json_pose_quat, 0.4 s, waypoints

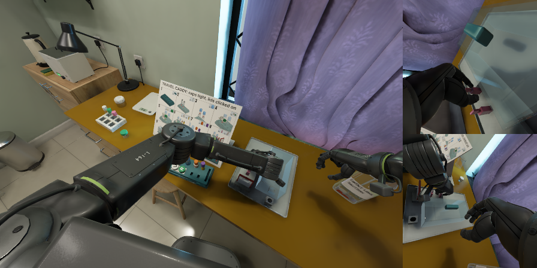R 421 -302 964, 0 0 -100, 88 48 0, 23, tips 12 22 104, 20 57 105, 5 57 105, -8 34 55, -18 33 49. L 497 -121 796, 8 29 -95, -96 29 0, 9, tips 13 -24 105, 13 -54 106, 5 -37 63, -9 -34 56, -18 -33 50. Base. Head 14 49. Camera 129 17 1370, 64 17 -75, 25 -97 0
{"right": {"position": [0.421, -0.302, 0.964], "rotation": [0.001, 0.509, 0.861, 0.002], "gripper": 0.023, "thumb": [0.012, 0.022, 0.104], "index": [0.020, 0.057, 0.105], "middle": [0.005, 0.057, 0.105], "ring": [-0.008, 0.034, 0.055], "little": [-0.018, 0.033, 0.049]}, "left": {"position": [0.497, -0.121, 0.796], "rotation": [0.120, -0.589, 0.794, 0.091], "gripper": 0.009, "thumb": [0.013, -0.024, 0.105], "index": [0.013, -0.054, 0.106], "middle": [0.005, -0.037, 0.063], "ring": [-0.009, -0.034, 0.056], "little": [-0.018, -0.033, 0.050]}, "base": [0.000, 0.000, 0.000], "head": [0.251, 0.849]}

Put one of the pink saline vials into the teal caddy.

{"right": {"position": [0.422, -0.303, 0.964], "thumb": [0.012, 0.021, 0.104], "index": [0.020, 0.058, 0.105], "middle": [0.004, 0.058, 0.105]}, "left": {"position": [0.496, -0.121, 0.795], "rotation": [0.120, -0.593, 0.791, 0.091], "gripper": 0.000, "thumb": [0.013, -0.029, 0.105], "index": [0.013, -0.048, 0.106], "middle": [0.005, -0.037, 0.062], "little": [-0.017, -0.033, 0.050]}, "head": [0.248, 0.848]}
